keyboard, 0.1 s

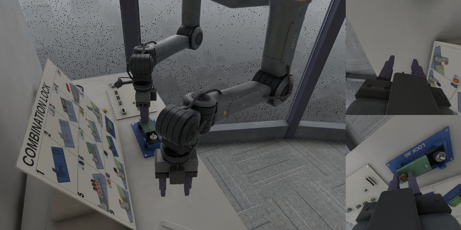R -97 536 711, 0 100 -1, 4 -1 -100, 26. L 13 505 364, 0 100 0, -100 0 -6, 49. Base. Camera 595, 1 60 80, 100 -2 0

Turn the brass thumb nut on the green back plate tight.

R> q10 x1
